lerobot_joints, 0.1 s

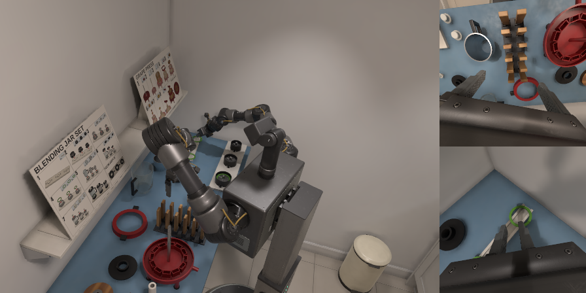R joints 88 51 -112 69 -33 -15 -58, 719 -530 86, 62 -16 -76, -25 -97 0, 24. L joints 139 6 -126 122 -41 27 -158, 411 80 271, 0 0 -100, 0 100 0, 110. Torso joints 783. Base. Camera -281 976 1364, 39 -70 -60, -83 -55 10
{"right_j1.pos": 87.6, "right_j2.pos": 50.9, "right_j3.pos": -112.0, "right_j4.pos": 68.8, "right_j5.pos": -33.4, "right_j6.pos": -15.3, "right_j7.pos": -58.2, "right_grip.pos": 22, "left_j1.pos": 138.6, "left_j2.pos": 5.9, "left_j3.pos": -126.3, "left_j4.pos": 121.9, "left_j5.pos": -40.7, "left_j6.pos": 27.3, "left_j7.pos": -157.7, "left_grip.pos": 100, "t1.pos": 782.9, "forward.pos": 0.0, "left.pos": 0.0, "turn_left.pos": 0.0}

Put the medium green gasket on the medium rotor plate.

{"right_j1.pos": 83.4, "right_j2.pos": 43.2, "right_j3.pos": -110.8, "right_j4.pos": 53.5, "right_j5.pos": -33.2, "right_j6.pos": -15.1, "right_j7.pos": -54.3, "right_grip.pos": 22, "left_j1.pos": 138.6, "left_j2.pos": 6.0, "left_j3.pos": -126.3, "left_j4.pos": 122.0, "left_j5.pos": -40.7, "left_j6.pos": 27.3, "left_j7.pos": -157.7, "left_grip.pos": 100, "t1.pos": 782.9, "forward.pos": 0.3, "left.pos": 0.0, "turn_left.pos": 0.0}
